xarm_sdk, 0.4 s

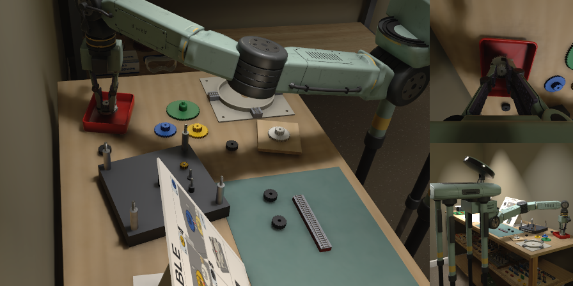R 844 -186 43, 0 0 -100, -98 22 0, 16. Base. Camera 883 787 703, -24 -74 -63, -97 25 7
arm.set_servo_cartesian([844.1, -186.1, 42.5, 179.9, 0.0, -102.6])
arm.set_gripper_position(116)
base.move(0.0, 0.0, 0.0)

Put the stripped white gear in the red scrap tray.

arm.set_servo_cartesian([844.3, -186.0, 28.8, 179.9, 0.0, -102.7])
arm.set_gripper_position(0)
base.move(-0.1, 0.1, 0.0)
